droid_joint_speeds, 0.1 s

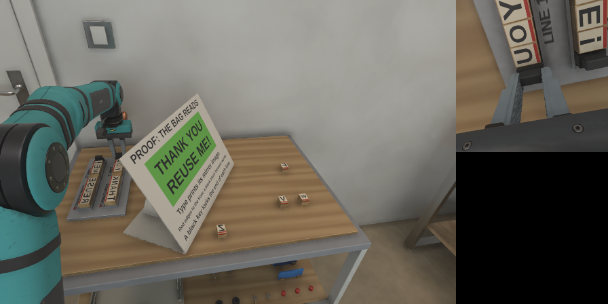R joints -4 24 82 0 74 -1, 883 64 65, -2 0 -100, -9 100 0, 23. Camera 47 -225 631, 82 -11 -56, -9 -99 5

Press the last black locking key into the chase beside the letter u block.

[0.00, 0.01, 0.03, 0.00, -0.04, 0.00, 0.88]
